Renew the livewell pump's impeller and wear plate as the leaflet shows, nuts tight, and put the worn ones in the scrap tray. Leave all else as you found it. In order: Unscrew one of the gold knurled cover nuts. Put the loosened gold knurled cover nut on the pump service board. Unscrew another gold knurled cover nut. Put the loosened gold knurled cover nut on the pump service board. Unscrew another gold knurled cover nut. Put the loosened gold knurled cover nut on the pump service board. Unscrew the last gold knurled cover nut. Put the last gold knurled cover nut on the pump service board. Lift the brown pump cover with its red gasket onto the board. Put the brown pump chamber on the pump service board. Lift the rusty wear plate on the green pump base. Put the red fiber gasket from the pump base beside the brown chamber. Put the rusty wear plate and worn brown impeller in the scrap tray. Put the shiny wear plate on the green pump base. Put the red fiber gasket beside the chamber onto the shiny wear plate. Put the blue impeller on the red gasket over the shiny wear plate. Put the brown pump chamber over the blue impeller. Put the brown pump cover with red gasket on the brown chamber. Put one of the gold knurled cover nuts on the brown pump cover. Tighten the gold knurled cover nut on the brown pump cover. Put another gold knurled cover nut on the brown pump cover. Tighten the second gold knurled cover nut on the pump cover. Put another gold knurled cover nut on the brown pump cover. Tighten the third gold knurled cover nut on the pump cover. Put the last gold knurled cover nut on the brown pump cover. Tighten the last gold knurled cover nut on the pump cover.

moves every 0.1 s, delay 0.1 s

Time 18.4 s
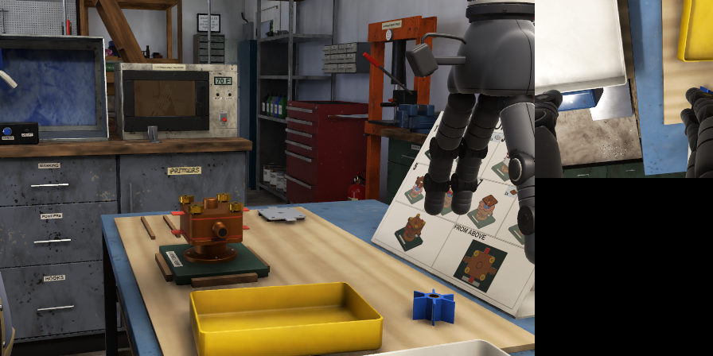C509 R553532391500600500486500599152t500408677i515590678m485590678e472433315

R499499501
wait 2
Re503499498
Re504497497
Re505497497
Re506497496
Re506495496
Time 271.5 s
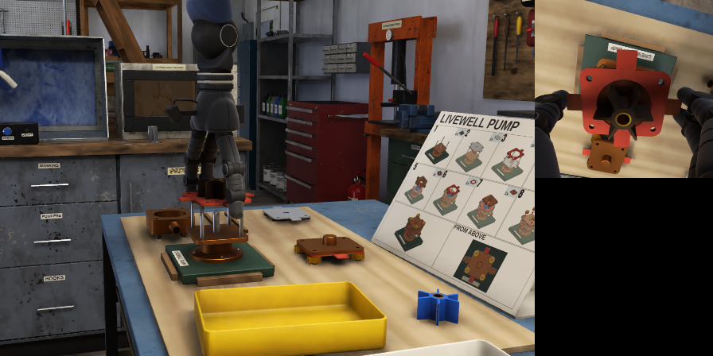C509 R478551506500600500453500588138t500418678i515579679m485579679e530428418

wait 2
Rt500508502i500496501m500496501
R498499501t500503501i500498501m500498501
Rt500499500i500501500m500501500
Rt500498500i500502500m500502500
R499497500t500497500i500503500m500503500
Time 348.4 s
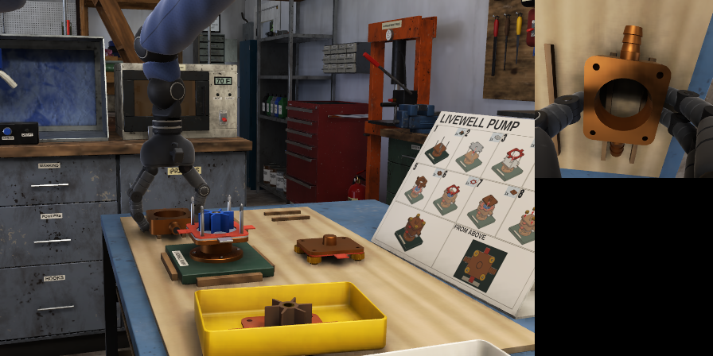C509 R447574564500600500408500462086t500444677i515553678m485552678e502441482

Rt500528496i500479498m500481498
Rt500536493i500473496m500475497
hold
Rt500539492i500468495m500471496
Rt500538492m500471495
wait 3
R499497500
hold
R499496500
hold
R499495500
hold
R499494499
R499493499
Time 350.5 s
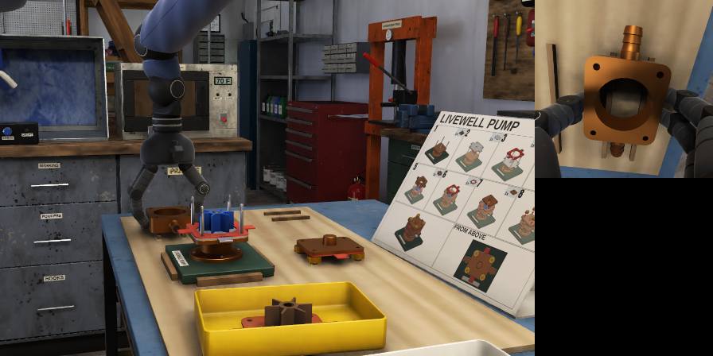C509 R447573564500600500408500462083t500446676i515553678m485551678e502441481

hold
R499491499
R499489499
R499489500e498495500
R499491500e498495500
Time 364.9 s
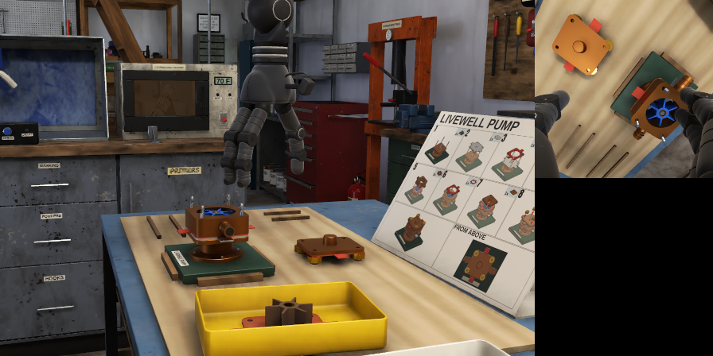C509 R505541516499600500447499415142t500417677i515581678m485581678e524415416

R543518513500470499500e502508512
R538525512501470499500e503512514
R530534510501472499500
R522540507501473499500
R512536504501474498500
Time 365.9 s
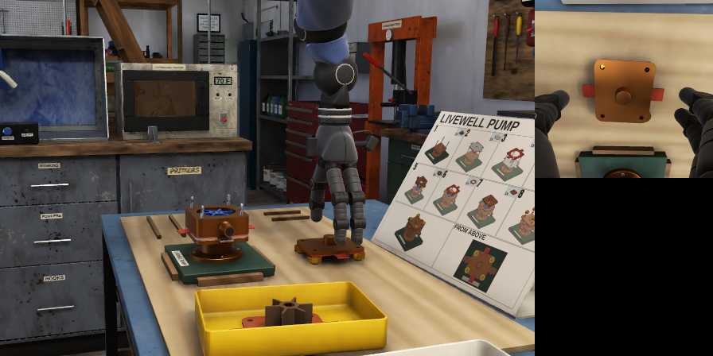C509 R528567524500600500528500404142t500417677i515581678m485581678e527426427

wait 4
R499498501
hold
hold
hold
R498514500e502509507
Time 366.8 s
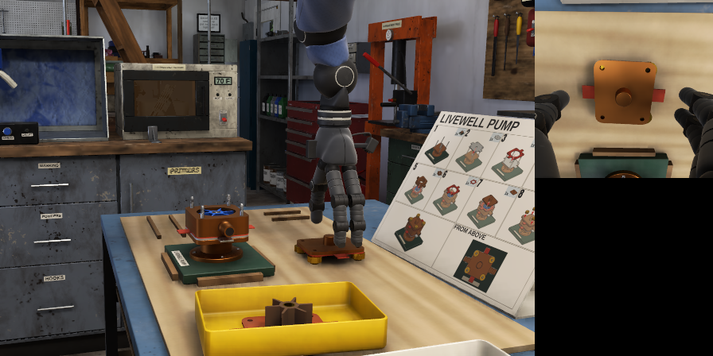C509 R529567524500600501527501404142t500417677i515581678m485581678e527426427

R498528500
R498524500
R499511500
R499503500
R498502500
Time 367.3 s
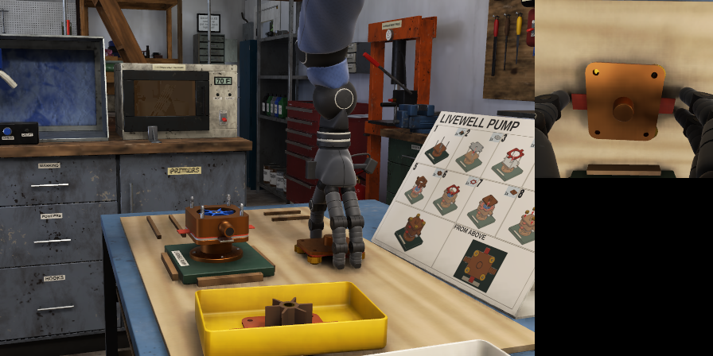C509 R528576524500600500527501404142t500417677i515581678m485581678e528431429

hold
hold
hold
hold
Rt500508500i500492500m500491500
R500499500500499500500t500512500i500488500m500488500
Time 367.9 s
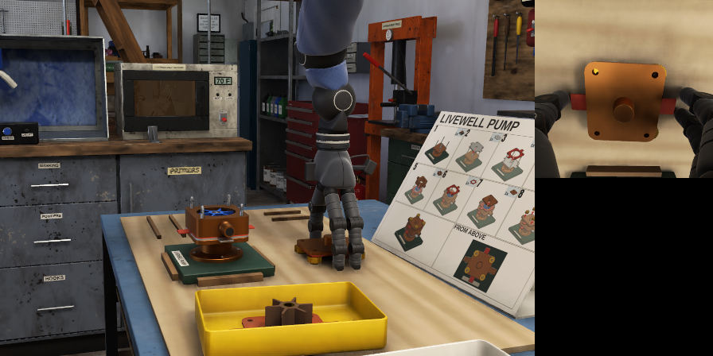C509 R528577524500600500527500404141t500417677i515582678m485581678e528431430

Rt500507500i500497500m500498500
Rt500502501i500499501m500499501
Rt500506503i500497502m500495502
Rt500510503i500493502m500491502
Rm500493502
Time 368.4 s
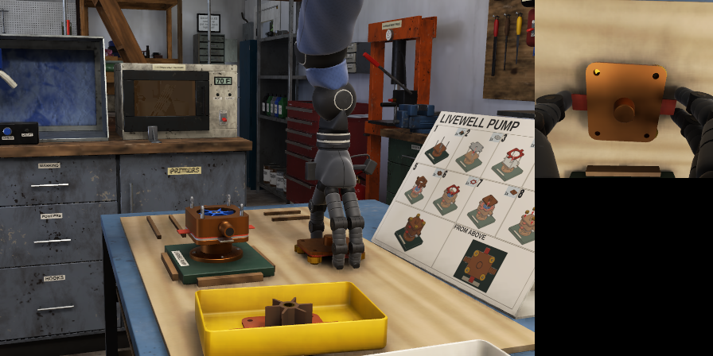C509 R529576524500600500528500404128t500424678i515575679m485574679e528431430

Rt500512501i500491501m500491501
hold
Rm500490501
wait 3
R498499500
R498498500
R499497500
R499495500
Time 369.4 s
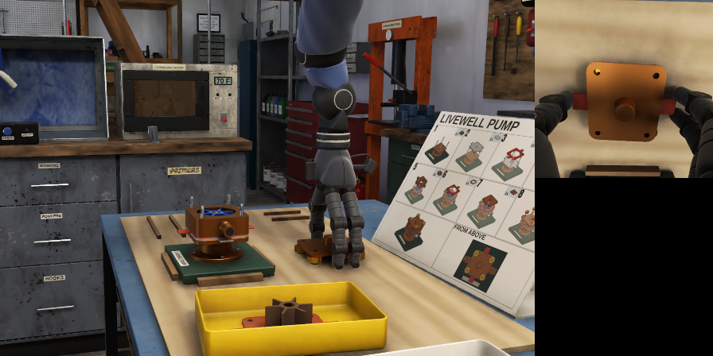C509 R529576523500600500528500404125t500425677i515573679m485574679e528431430

R499493500
R498491501
R498490501
R499489501
R499487500
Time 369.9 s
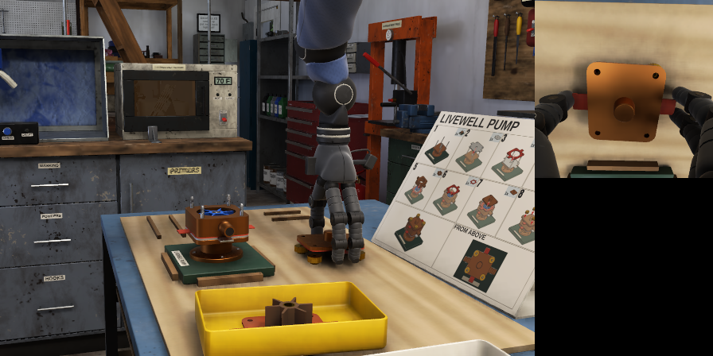C509 R529573523500600500528500404125t500425677i515572679m485574679e528429429

R498489500
R498493501
R498496501
hold
hold
R499494500
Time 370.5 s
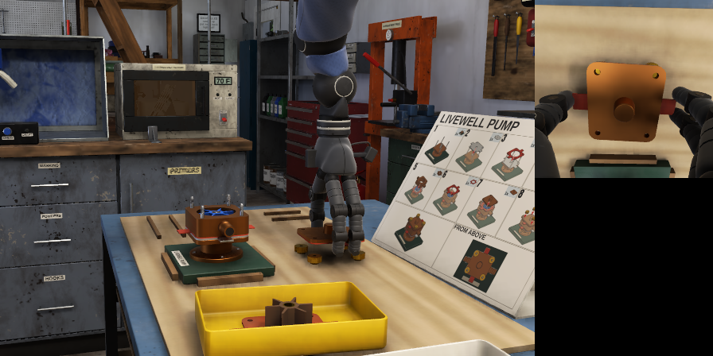C509 R528571523500600500528500404125t500425677i515572679m485574679e527428428

R499489500500502500500
R496478500500512500500
R493468499500522500500
R485460496500526500500e497486487
R476457492500528500500e496483486
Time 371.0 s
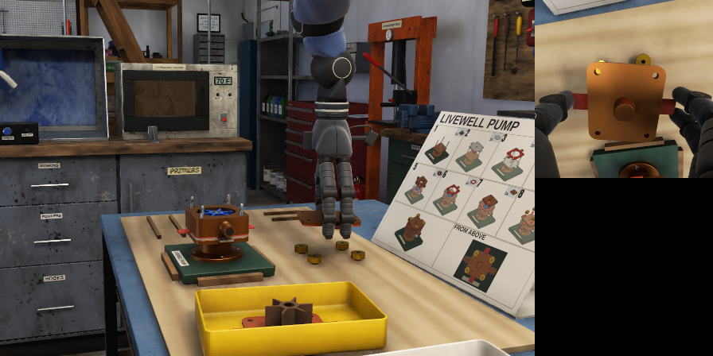C509 R526559522500600501501501400125t500425677i515572679m485574679e527423423

R467460490499530500500e497486485
R461467488499531500500e498490486
R456475487499531501500e500494488
R454480486500531501500e500496490
R452486485500531501500e501500492
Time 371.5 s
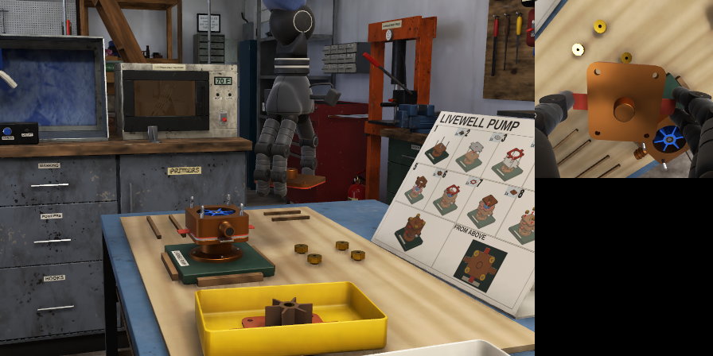C509 R505543515500600501445501416125t500425677i515572679m485574679e526416414

R450491484499530501500e501502497
R450496485499529501500e502504501
R452502486499528501500e502506505
R463508490499525501500e504510507
R476512494500521501500e505513506
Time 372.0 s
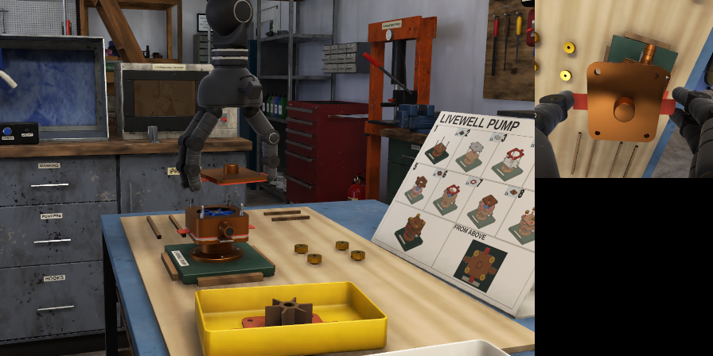C509 R481543507501600500410501457125t500425677i515572679m485574679e526418416

R487511497500512501500e505512503
R495508499e504509501
R498504500e503506499
R499502500e501504500
R499501500e502504499
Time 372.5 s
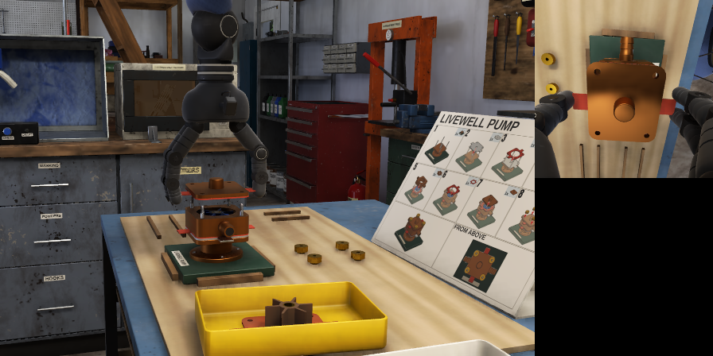C509 R478548506500600500406500466125t500425677i515572679m485574679e527421417

R499500501e502503498
Re501502499
hold
R498497500500501500500
R498498500
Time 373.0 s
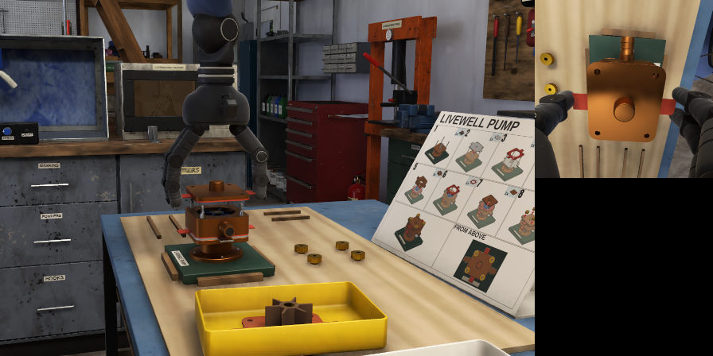C509 R478549506500600500406500467125t500425677i515572679m485574679e528422418

R498498500500500500500
hold
hold
R499499501
R499500501
R499501500
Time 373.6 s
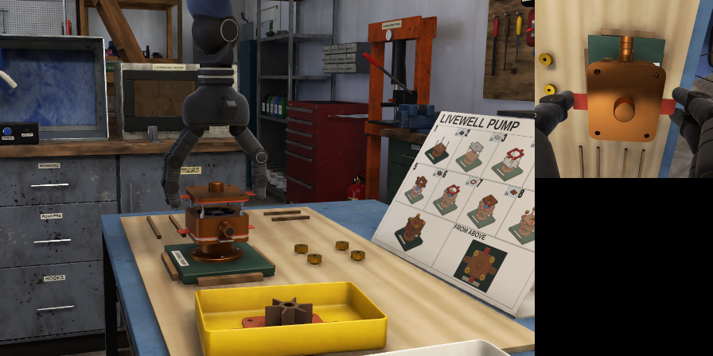C509 R478549506500600500406500467125t500425677i515572679m485574679e528422418

R499501500
R499501500
R498500500
R498500500
R499501501
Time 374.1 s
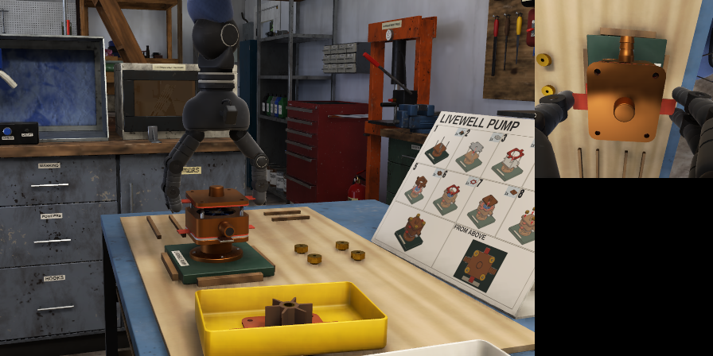C509 R478551506500600500406500467125t500425677i515572679m485574679e528424418

R499500501
hold
hold
R498498500499499500500
R498500500
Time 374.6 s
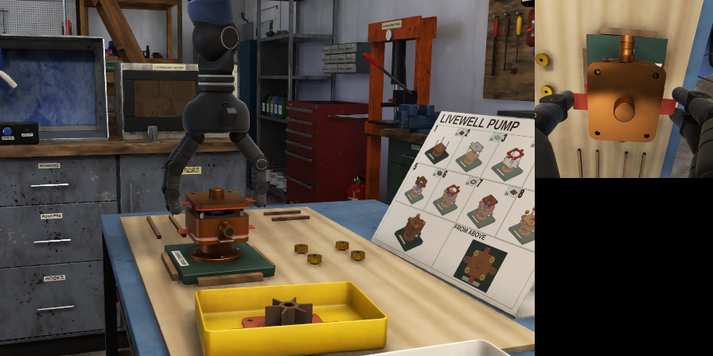C509 R478552506500600500406500466125t500425677i515572679m485574679e528424419

R499501501498500499500
R499501501
R498501501499500499500
R498501500499500499500
R498501500498500499500
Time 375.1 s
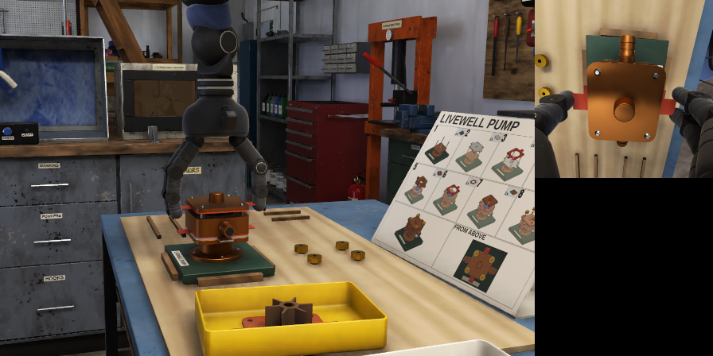C509 R478554506501600497406500466125t500425677i515572679m485574679e528425422

R499500501
R499499501499500500500
hold
hold
hold
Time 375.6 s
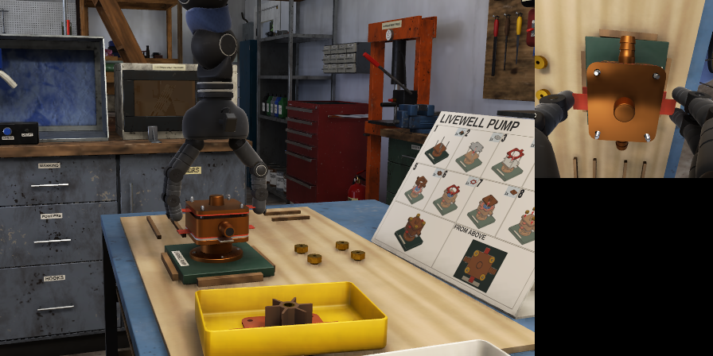C509 R479555506501600496406500466125t500425677i515572679m485574679e528425424

R498498501501500500500
R498499500
R499499500501500500500
R499498500502500501500
hold
R498498500500500500500
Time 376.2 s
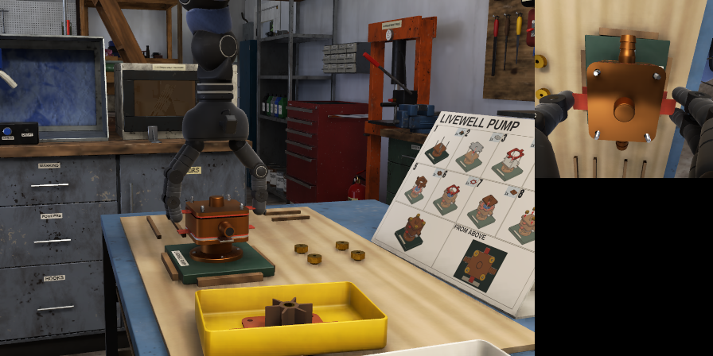C509 R479555506500600498406500466125t500425677i515572679m485574679e529426421

hold
hold
R499498500t500508501i500496501m500492501
Rt500503500i500499500m500497500
Rt500499500i500501500m500501500
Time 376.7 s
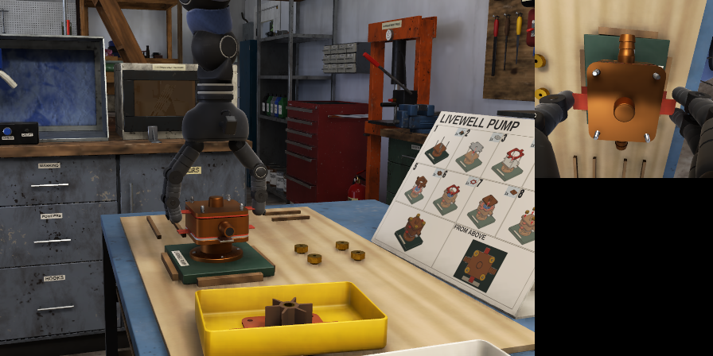C509 R478556506500600498406500466126t500425677i515573679m485574679e529426422

Rt500498500i500502500m500502500
R498498501t500497500i500503500m500503500
Rt500496500i500504500m500504500
R499498500t500495500i500506500m500504500
R499496500e499497497
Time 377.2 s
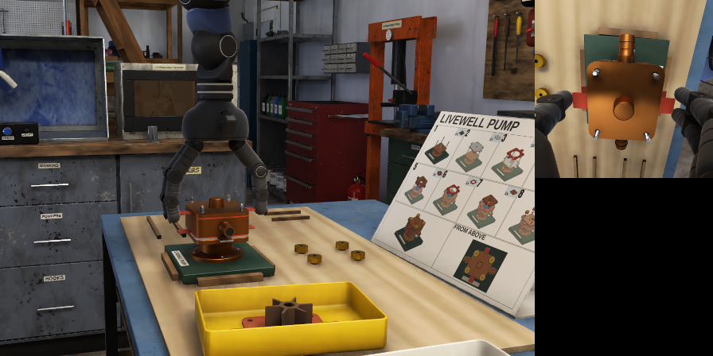C509 R478555506500600498406500466135t500420677i515577679m485579678e528426422

R499492500i500503499
R498489500501500500500m500501500
R499486500
R499484500501500500500
R498484501501500500500
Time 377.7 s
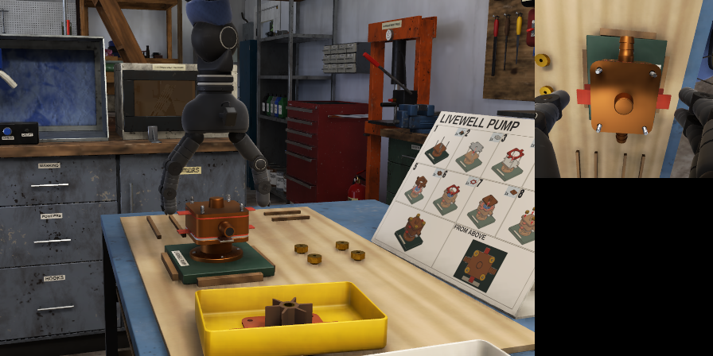C509 R479550505500600499406500466141t500417677i515581678m485582678e527422418

R498486501
R499490501
hold
hold
hold
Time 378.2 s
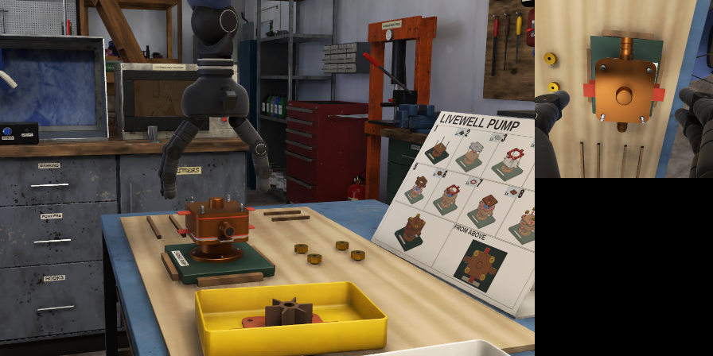C509 R479546506500600500406500466142t500417677i515581678m485582678e527420417

hold
R509496502500486500500t500504500i500496500m500496500e500497493
R520493504500471500500t500512500i500488500m500488500e499493489
R530492506500466500500i500488500m500488500e499493488
R537493507500465500500t500508499i500488500m500489500e500494489
R541494508500464500500t500504499i500488500m500488500e499495491
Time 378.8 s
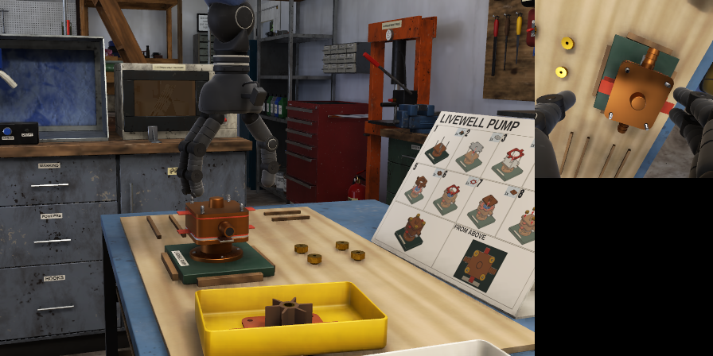C509 R489543508500600500427500431119t500428677i515570678m485570678e526417413

R541496509500463499500t500504500i500488500m500488500e499495495
R539498509500463499500t500506500i500488500m500488500e499497498
R539500508500462499500t500508500i500488500m500488500e499497499
R539503507500462499500t500509500i500488500m500488500e498498503
R538505508501462499500t500509500i500488500m500488500e498498506
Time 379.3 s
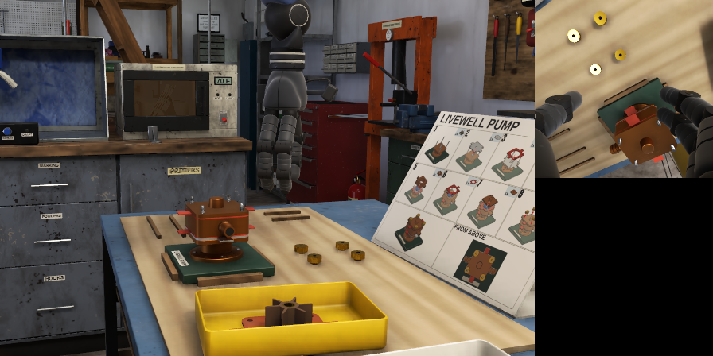C509 R512543513499600500490499401093t500437677i515552678m485552678e525414413

R537509509501461499500t500509500i500488500m500488500e499501509
R537513508500461499500t500509500i500488500m500488500e499503512
R535519507500461499500t500509500i500488500m500488500e500506515
R531524507501461499500t500512500i500488500m500488500
R525529506501463499500t500512500i500495500m500494500e510525511
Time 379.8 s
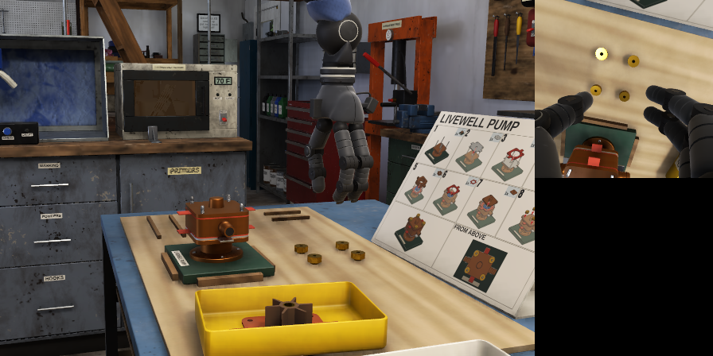C509 R532551517499600500560500420061t500451677i515534678m485535678e524415419

R518532505500465499500t500512500i500495500m500495500e517540505
R510531502500465499500t500512500i500496500m500496500e514534504
R504524501501467499500i500499500m500499500
R499515501501478499500t500506498i500494498m500493498
R497509501500491499500t500502500i500499500m500499500
